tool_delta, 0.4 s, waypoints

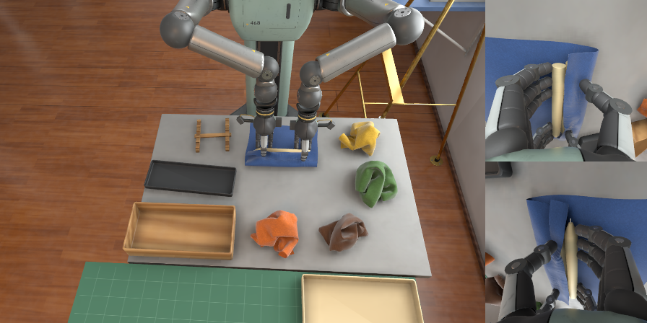R 39 1062 737, -2 95 -30, 6 30 95, 29, tips 0 -23 144, 23 21 146, 0 24 146, -23 23 147. L 178 1061 721, 0 97 -25, -7 -25 -96, 41, tips 0 30 144, 23 -28 146, 0 -29 146, -23 -29 146. Base. Camera 1870, -3 84 54, 100 4 0

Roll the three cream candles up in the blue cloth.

R500499502506500500483t500509498i500494499m500493499r500493499 L500500501499500500474t500486497i500509498m500510498r500510498
